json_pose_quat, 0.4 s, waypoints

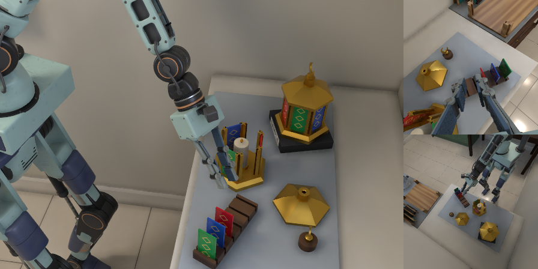R 584 34 184, 54 -22 -81, -32 -95 4, 22. Base. Camera 836 -681 1073, -28 65 -71, 92 40 0
{"arm": {"position": [0.584, 0.034, 0.184], "rotation": [0.067, 0.940, -0.150, 0.300], "gripper": 0.022}, "base": [0.000, 0.000, 0.000]}

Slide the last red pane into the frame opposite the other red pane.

{"arm": {"position": [0.583, -0.007, 0.169], "rotation": [0.042, 0.949, -0.081, 0.303]}}
